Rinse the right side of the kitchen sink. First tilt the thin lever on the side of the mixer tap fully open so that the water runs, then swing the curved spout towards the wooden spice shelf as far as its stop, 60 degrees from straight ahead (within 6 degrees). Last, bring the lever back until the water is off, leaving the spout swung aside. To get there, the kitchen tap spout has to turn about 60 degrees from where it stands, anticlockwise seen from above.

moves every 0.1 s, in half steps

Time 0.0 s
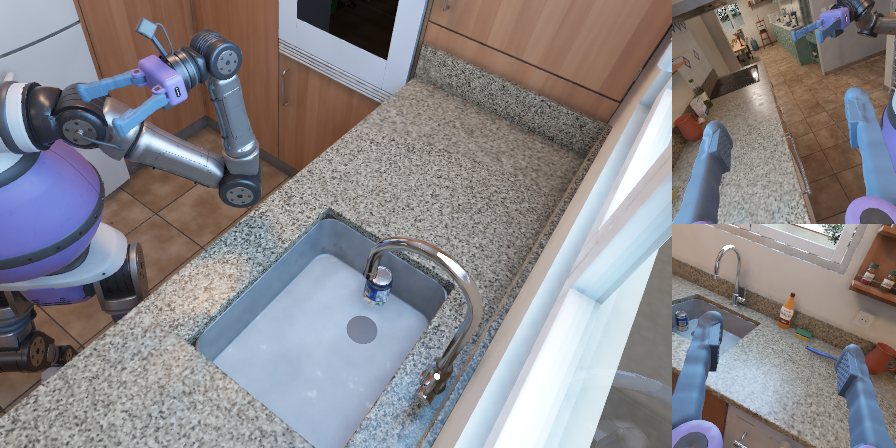C550 R345627348596507471471498404100e221657348 L421622400428509431431505572100e467697442

hold
hold
L502498497502500501500
L507496490502500504500
L513494482504498505500e503498490
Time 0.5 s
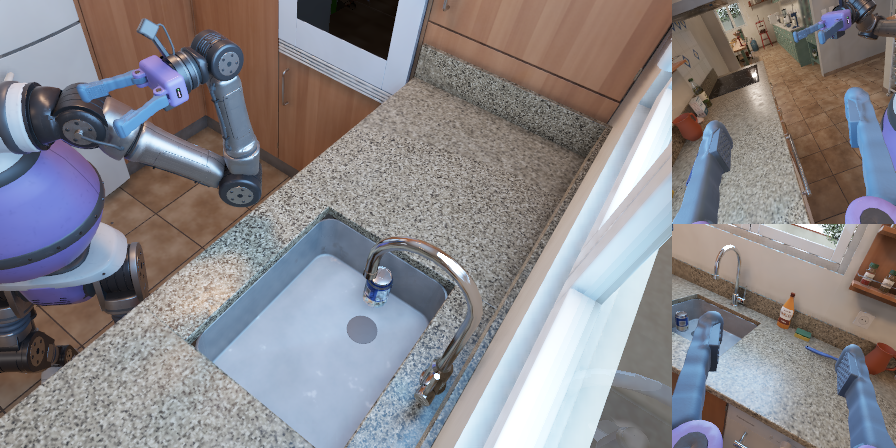C550 R344627348596507471471498404100e221657348 L423622399428509431431503572100e467697442

L517490475507496508500e506494485
L521488469507496510500e506492485
L525488461509496512500e506492482
L529488455510494513500e506490482
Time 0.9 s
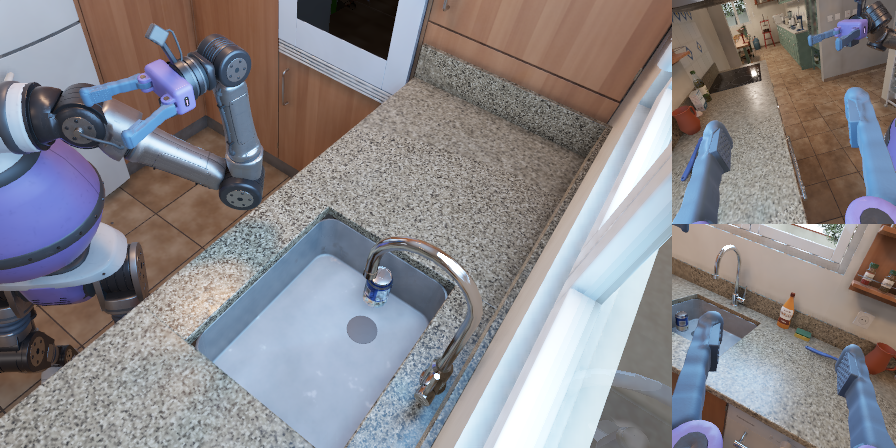C550 R345627348596507471471498404100e221657348 L428619391430508429429493570100e468695438

L532488444514492515500e507488480
L536490437515492516500e509486479
L537494428518490516500e510484477
L540498420521486516500e511480476
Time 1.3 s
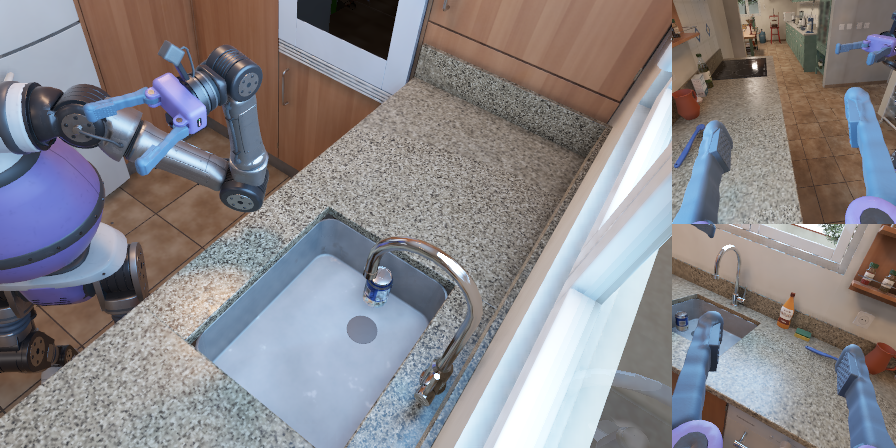C550 R345627348596507471471498404100e221657348 L436618376433509426426475563100e470692433

L544504413524484515500e509480474
L544510405525482517500e509478474
L545518401526480515500e510476477
L550526397528476513500e510474477
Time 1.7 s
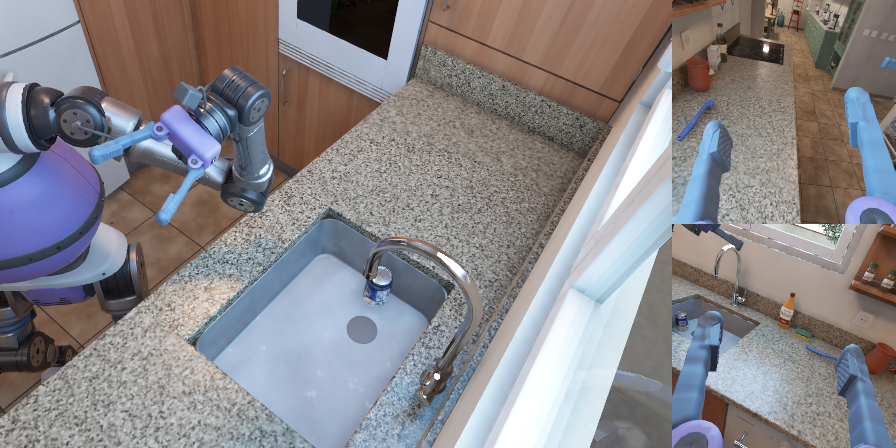C550 R345627348596507471471498404100e221657348 L445621355442517420423456546100e473687428

L553534397530472510500e508474476
L556544400531470509500e509472479
L559554402532468507500e508472483
L566562407532466504500e508472483
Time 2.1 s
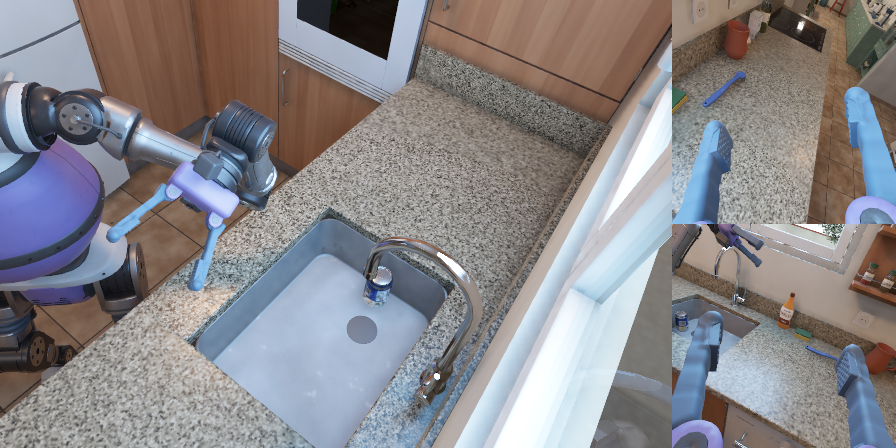C550 R345627348596507471471498404100e221657348 L458631333459534416419443516100e475680423

L574568416530462500500e506474485
L581572426530460497500
L587576438531458496500
L592578452528456493500e506472495
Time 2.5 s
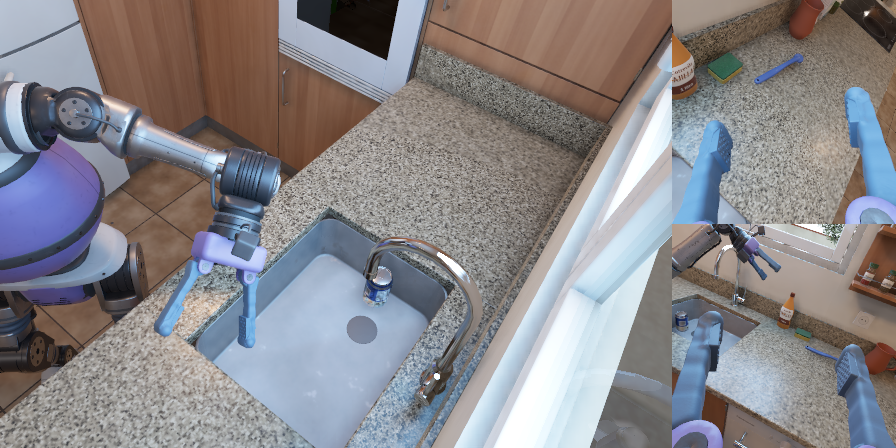C550 R344627348596507471471498404100e221657348 L476647317485555418419445478100e476673420

L597578465526458489500e507470500
L603576480527458488500e506472499
L608570494524456485500e506472499
L608564507522458484500e505476504
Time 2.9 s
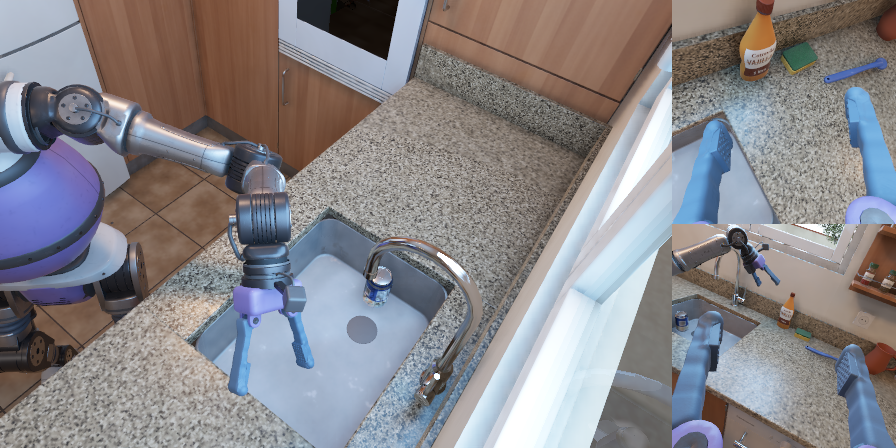C550 R345627348596507471471498404100e221657348 L499664314516569430427460444100e478668420

L607558518520460483500e505478504
L605550527519462482500e504480505
L601542536517466480500e504482505
L593536540516468482500e503482510
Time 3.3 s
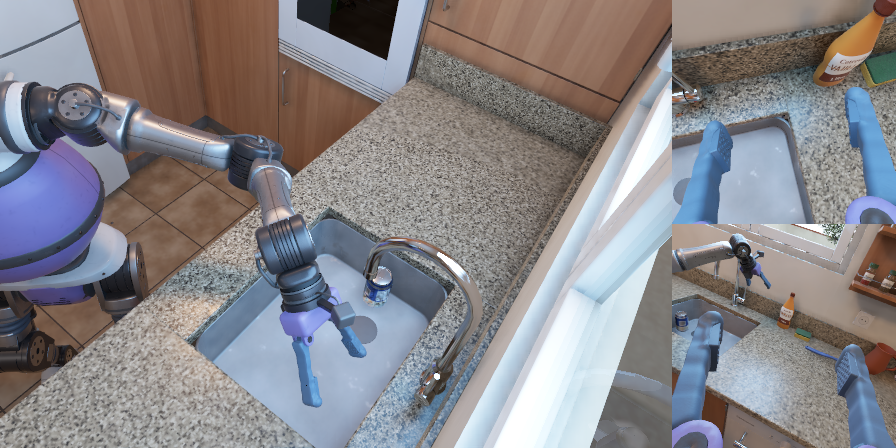C550 R345627348596507471471498404100e221657348 L521674320542574448441479422100e478663421

L583530543515470481500e504484505
L575522544513474482500e502488507
L566518542511478486500e503488502
L558512539510480487500e501492506
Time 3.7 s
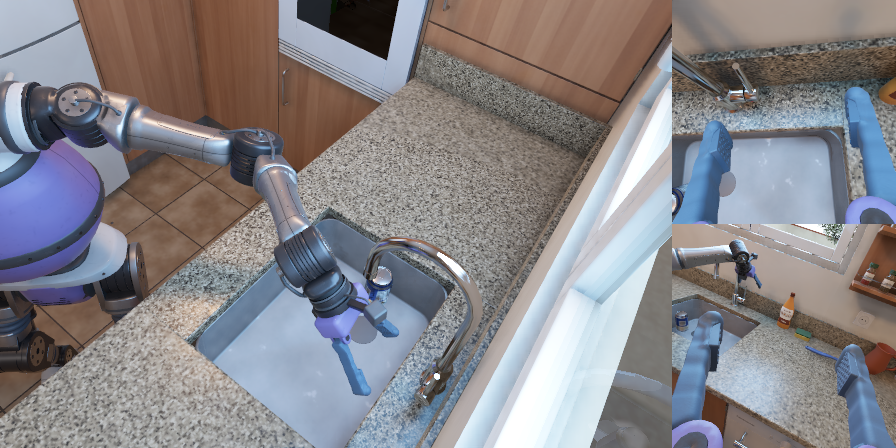C550 R345627348596507471471498404100e221657348 L537679330559572465456493411100e479660422

L549508535508484489500e500496503
L537506528507488490500e500496503
L526504522506490492500e500496503
L516502515e500498503
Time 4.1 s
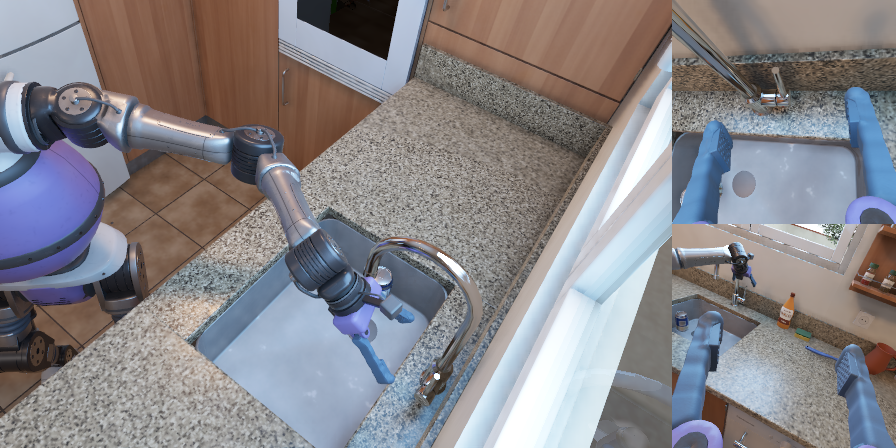C550 R345627348596507471471498404100e221657348 L545680336566570474463500407100e479659423

L506502505501498498500e500496503
Le500498500
hold
L500498500
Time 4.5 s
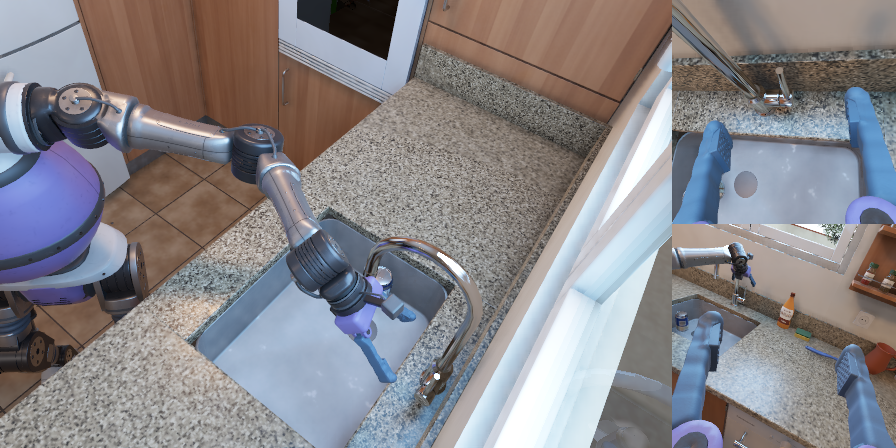C550 R345627348596507471471498404100e221657348 L545680336567570474464500407100e479659423

hold
L511508496498500499460
L528526489500500497460
L545542484500502497460
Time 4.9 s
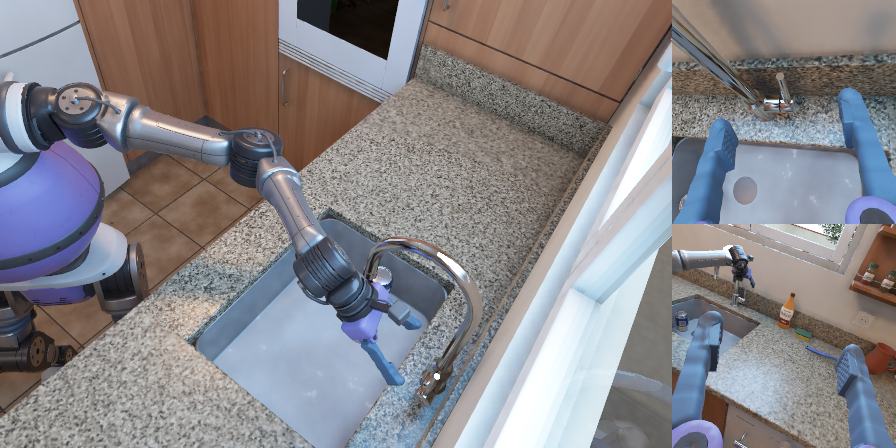C550 R344627348596507471471498404100e221657348 L550684334568569474463500407079e479660421

L552548481498502496460
L552550481498502496479
L550546480
L545540484
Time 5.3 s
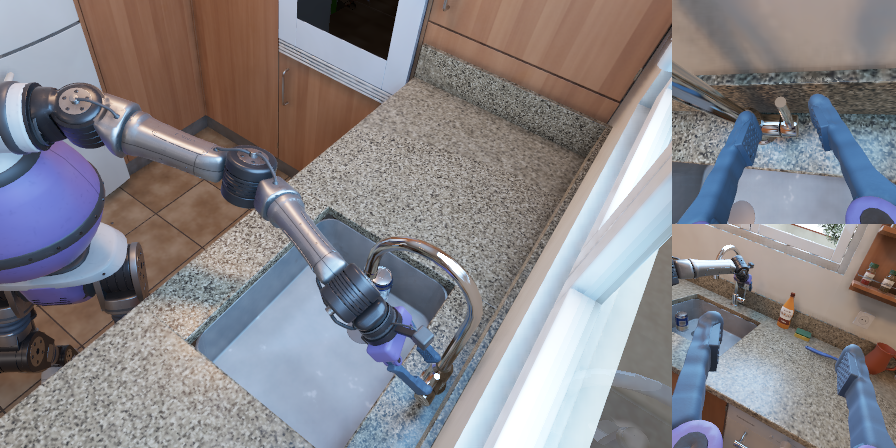C550 R345627348596507471471498404100e221657348 L561694330568568472462500407044e476663411

L535532487
L522520491
hold
L503500500
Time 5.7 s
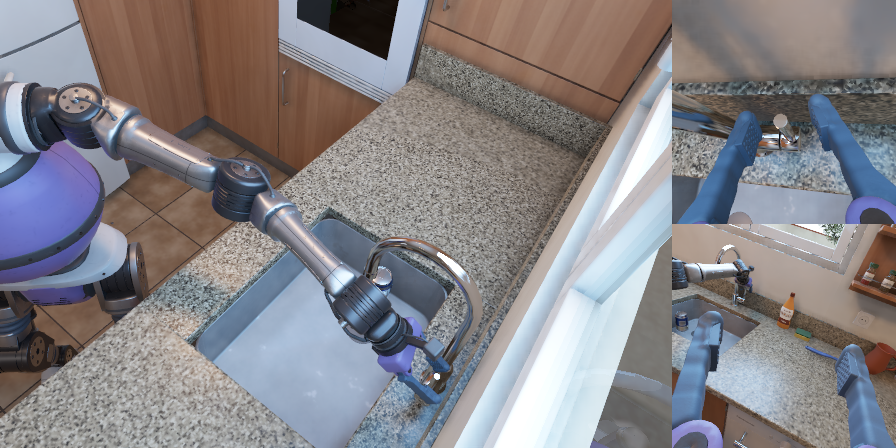C550 R345627348596507471471498404100e221657348 L565698329568567472462500407044e474664404

hold
hold
L498500499498500499460
L500500500498500499460
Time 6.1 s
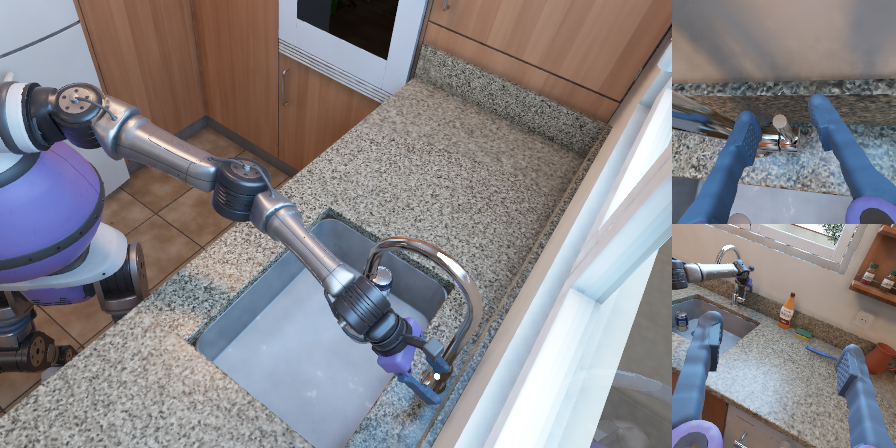C550 R345627348596507471471498404100e221657348 L565698329569567472462500407041e474664404

L502500501500500500460
L500500500500500500468
hold
hold
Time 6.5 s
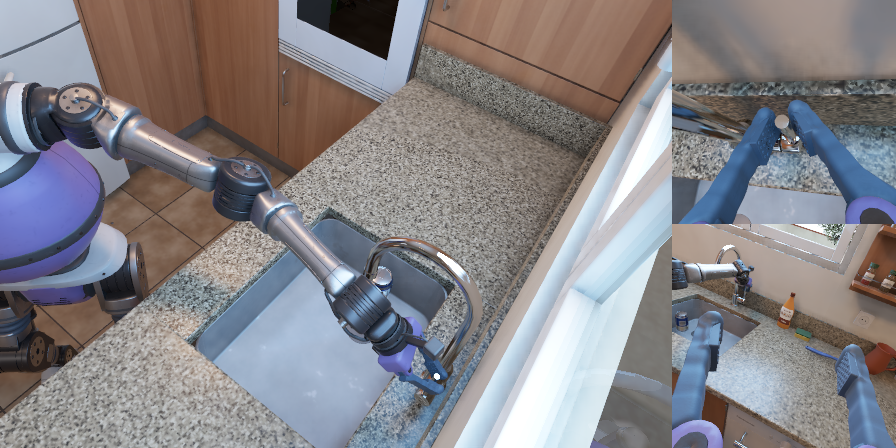C550 R345627348596507471471498404100e221657348 L565698329569567472463500407011e474664404

L491500506500500497500
L476502515499498494500
L463506525498498493500
L458512529498500493500
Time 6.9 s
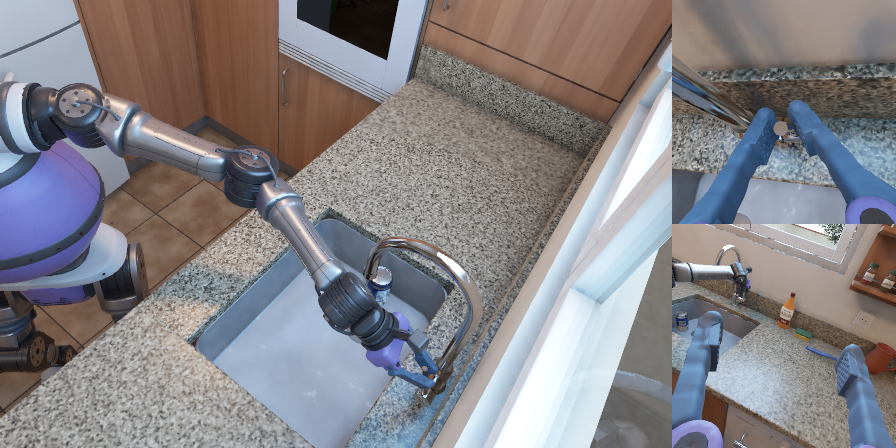C550 R345627348596507471471498404100e221657348 L561699332573562471463500407011e477665414

L459518527499500494500
L462522524499500494500
L470520517498500496500
L480514510
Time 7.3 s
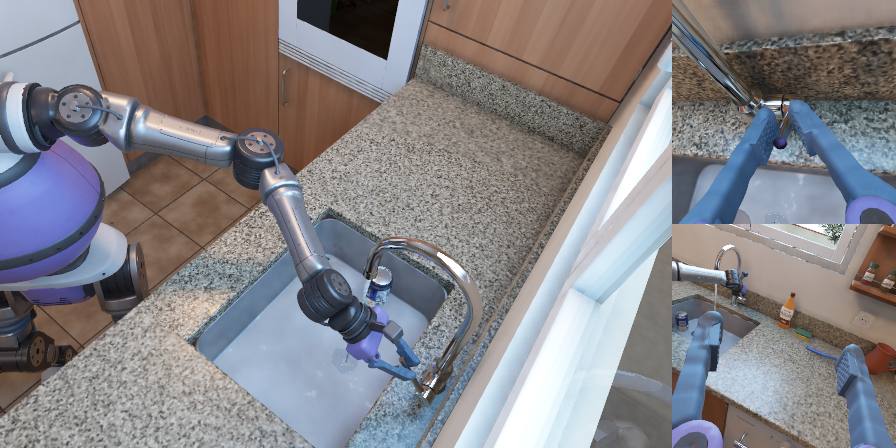C550 R345627348596507471471498404100e221657348 L555702336576558470463499407011e479664425

L485510506
L485510506502500501500
hold
L488510506
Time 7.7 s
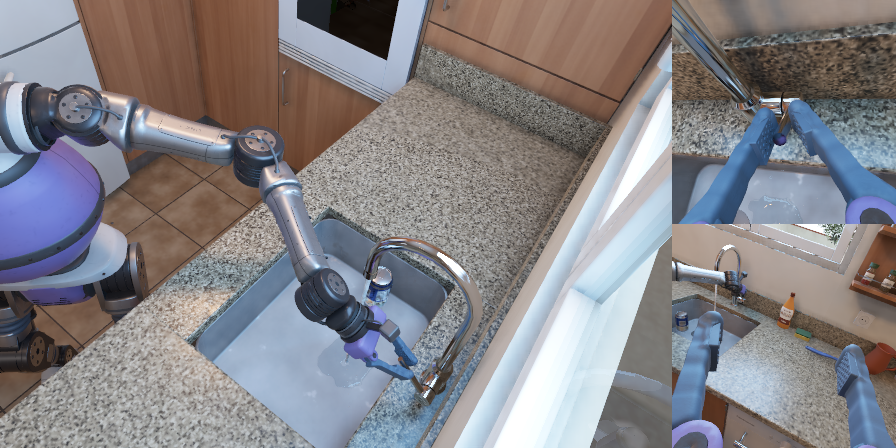C550 R345627347596507471471498404100e221657348 L554703337576557469463499407011e479664426

hold
hold
hold
hold
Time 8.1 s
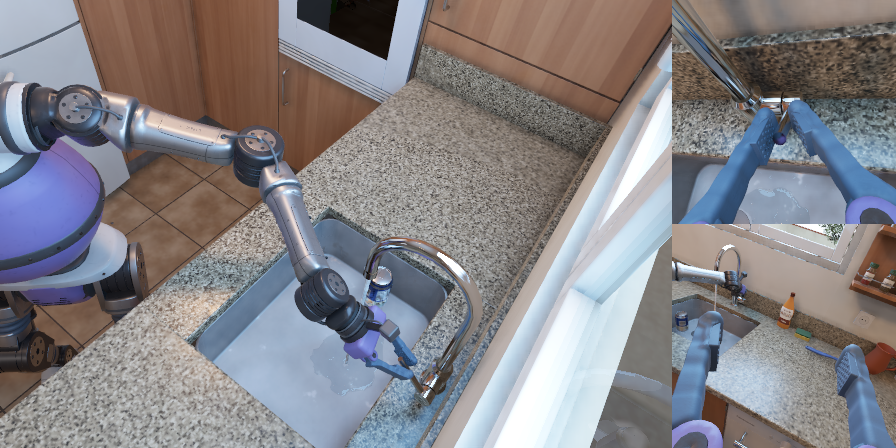C550 R345627347596507471471498404100e221657348 L554703337576557469463499407011e479664427

hold
hold
hold
L496504502502500501540
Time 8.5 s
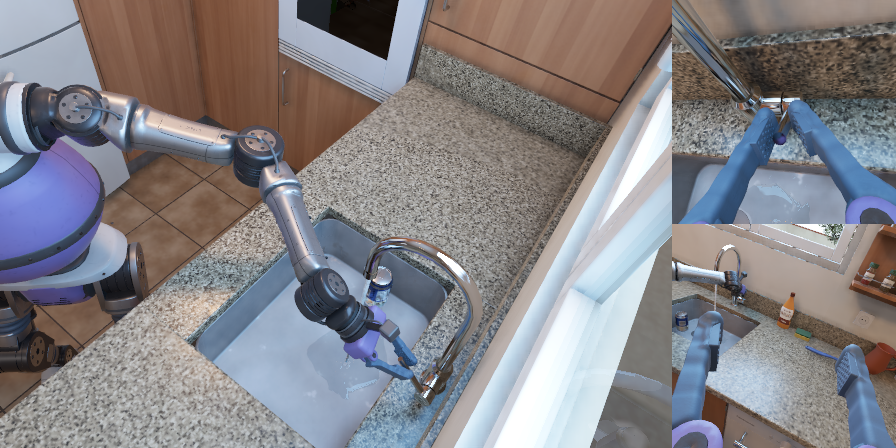C550 R345627347596507471471498404100e221657348 L554703337576557469463499407011e479664427

L497498500500500500540
L488484503500500500540
L476468509502500501530
L456450515502500504500
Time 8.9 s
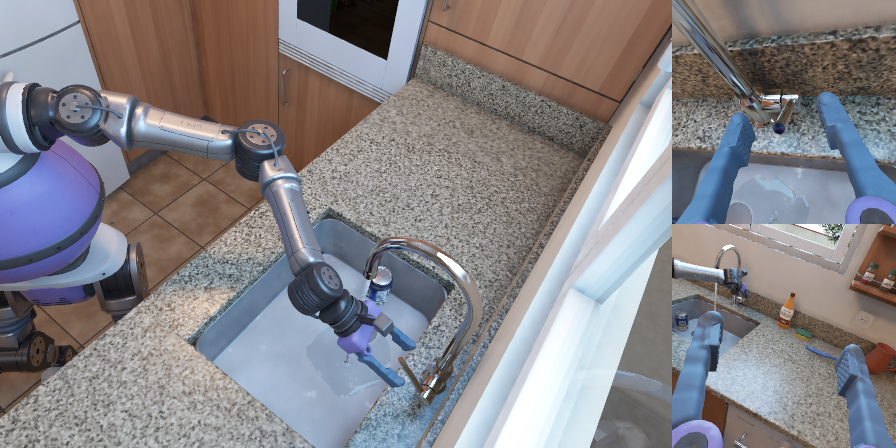C550 R345627347596507471471498404100e221657348 L550698338576558469463499407059e480662429

L443436522502500507500
L435428529504500511500
L433428535506500515500
L437428540508502516500
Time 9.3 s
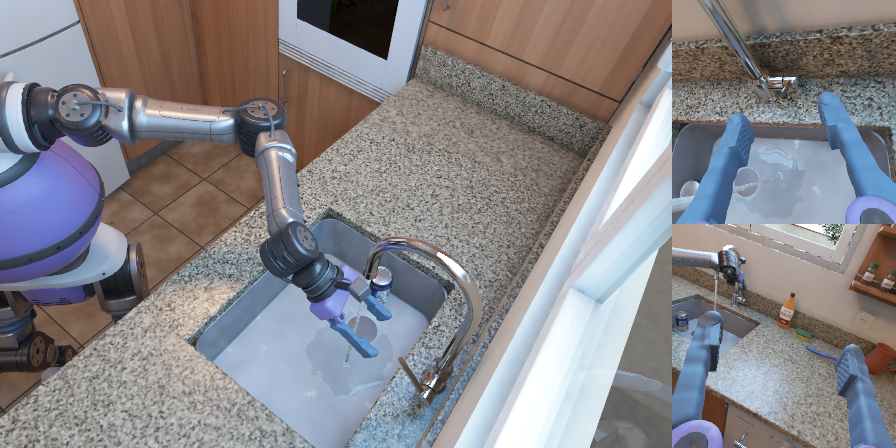C550 R345627348596507471471498404100e221657348 L536683345570565471462499407060e480655438

L439428547508502516500
L443428552508502519500
L448430559509500522500
L458434569510500523500
